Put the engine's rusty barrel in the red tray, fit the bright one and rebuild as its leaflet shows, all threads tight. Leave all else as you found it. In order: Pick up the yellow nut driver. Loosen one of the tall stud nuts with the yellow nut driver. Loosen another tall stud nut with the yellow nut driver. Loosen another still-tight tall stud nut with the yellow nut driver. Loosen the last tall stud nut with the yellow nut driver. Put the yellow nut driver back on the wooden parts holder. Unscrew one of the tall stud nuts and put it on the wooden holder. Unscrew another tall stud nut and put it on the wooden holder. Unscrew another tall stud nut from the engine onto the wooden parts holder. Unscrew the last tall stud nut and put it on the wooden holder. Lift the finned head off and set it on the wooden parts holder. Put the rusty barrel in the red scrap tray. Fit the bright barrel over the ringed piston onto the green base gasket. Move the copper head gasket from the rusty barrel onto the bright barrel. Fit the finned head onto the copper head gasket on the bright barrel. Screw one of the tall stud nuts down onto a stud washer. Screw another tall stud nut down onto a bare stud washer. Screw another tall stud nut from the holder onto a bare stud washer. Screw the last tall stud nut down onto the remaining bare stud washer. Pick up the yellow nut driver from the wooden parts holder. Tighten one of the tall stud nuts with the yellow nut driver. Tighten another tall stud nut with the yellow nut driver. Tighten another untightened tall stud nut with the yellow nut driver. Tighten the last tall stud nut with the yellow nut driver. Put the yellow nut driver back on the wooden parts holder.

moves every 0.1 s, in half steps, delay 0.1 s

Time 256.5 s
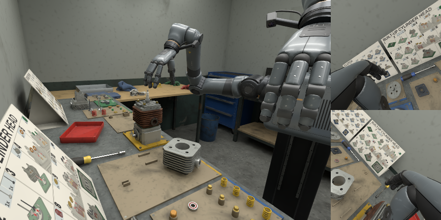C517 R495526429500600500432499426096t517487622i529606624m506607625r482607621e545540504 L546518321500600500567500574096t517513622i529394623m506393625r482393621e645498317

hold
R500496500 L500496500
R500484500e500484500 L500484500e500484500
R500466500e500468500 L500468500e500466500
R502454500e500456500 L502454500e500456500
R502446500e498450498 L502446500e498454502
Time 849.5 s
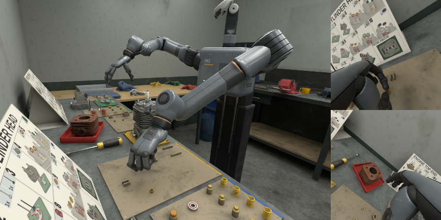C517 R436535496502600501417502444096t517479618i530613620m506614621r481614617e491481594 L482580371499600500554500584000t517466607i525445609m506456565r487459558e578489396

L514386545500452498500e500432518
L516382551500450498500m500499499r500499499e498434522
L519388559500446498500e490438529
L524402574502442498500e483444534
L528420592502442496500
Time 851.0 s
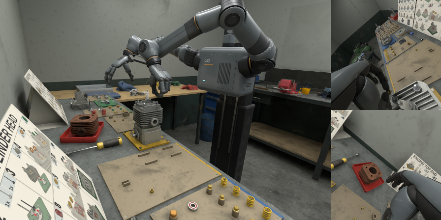C517 R436536497502600501417502444096t517479618i530613620m506614621r481614617e491481594 L490544437501600499435501576000t517466607i525446609m506455563r486457556e553461434

hold
hold
L500500500
hold
hold
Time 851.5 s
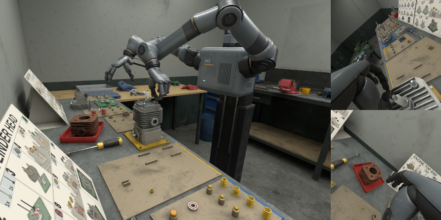C517 R436535496502600501417502444096t517479618i530613620m506614621r481614617e491481594 L490546437501600500434500575000t517466608i525446609m506455563r486457556e553461436

L502506500
L504514498
L502514498
L502514500
L502512500
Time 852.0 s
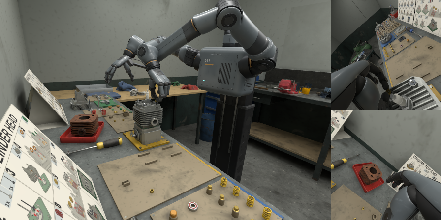C517 R436535496501600501417502444096t517479618i530613620m506614621r481614617e491481594 L490548437500600500434500575000t517466607i525446609m506455563r486457556e552462435

hold
hold
hold
L500504500
hold
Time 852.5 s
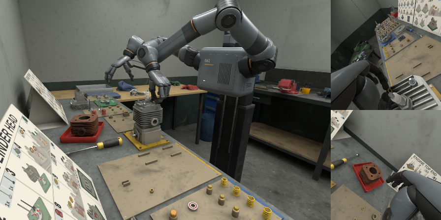C517 R436535496502600501417502444096t517479618i530613620m506614621r481614617e491481594 L490549437501600500434500576000t517466607i525446609m506455563r486457556e552462435

L500504500
hold
L500504500
hold
hold
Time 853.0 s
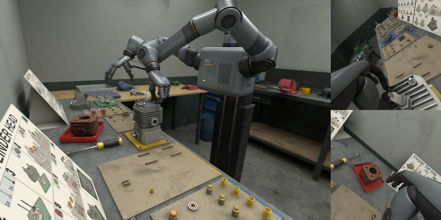C517 R436535496502600501417502444096t517479618i530613620m506614621r481614617e491481594 L490549437501600501434500576000t517464607i524448608m506455563r486457556e552462435

Lm500500501r500500501
L500502498
hold
L500498498i500503499m500500501r500500501
L500496498t501497499
L500494498
